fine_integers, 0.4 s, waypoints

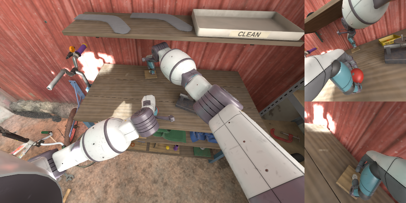R 908 254 835, 0 1 -100, 83 56 0, 15, tips 24 33 133, 26 83 135, 9 54 93. L 560 133 858, 29 -5 -95, -86 -45 -24, 50, tips 22 -22 153, 34 -92 155, 9 -93 154. Base. Camera 186 22 1439, 59 18 -79, 29 -96 0
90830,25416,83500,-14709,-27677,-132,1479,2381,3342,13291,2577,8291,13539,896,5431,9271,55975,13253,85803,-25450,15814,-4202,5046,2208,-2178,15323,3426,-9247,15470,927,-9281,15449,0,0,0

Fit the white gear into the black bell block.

90834,25418,83000,-14721,-27688,-156,1490,2383,3401,13298,2579,8190,13537,897,5411,9195,55976,13231,85858,-25449,15818,-4209,3547,2453,-4777,14818,3270,-8018,15261,882,-8028,15127,2,6,4
